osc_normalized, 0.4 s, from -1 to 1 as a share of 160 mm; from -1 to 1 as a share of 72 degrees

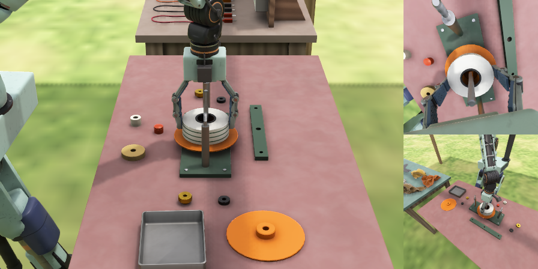R 467 253 63, 1 0 -100, 100 6 1, 111. Base. Camera 570 -1074 805, -7 86 -50, 100 8 -1

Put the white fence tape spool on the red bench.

[-0.002, 0.002, 0.390, 0.000, 0.000, 0.000, -0.47, 0.000, 0.000, 0.000]
